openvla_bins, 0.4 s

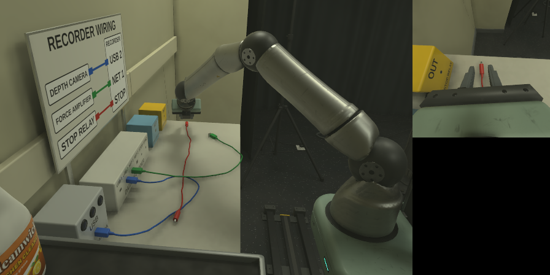R -81 -90 1292, -5 31 95, 100 -1 5, 31. Base. Camera 537, 2 -90 -44

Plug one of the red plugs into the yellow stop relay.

128 143 144 128 130 129 71 128 128 128
